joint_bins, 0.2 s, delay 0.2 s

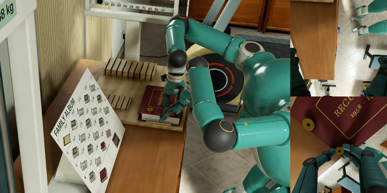R joints 114 67 -74 125 101 -87 -126, 404 -128 76, 0 0 -100, -87 -49 0, 16, tips 0 -16 145, 12 16 146, -12 16 146. L joints 116 55 -59 120 107 -100 78, 382 70 149, 1 -1 -100, -96 29 -1, 126, tips 0 100 127, 12 -101 130, -12 -100 130. Torso joints 393. Base. Camera 752 1389 1104, -13 -84 -53, -99 12 5

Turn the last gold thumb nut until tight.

135 130 120 128 132 133 211 2 128 128 128 128 128 128 128 128 128 129 128 129 128 129 128 128 255 128 128 128 128 128 128 128 128 128 127 128 128 128
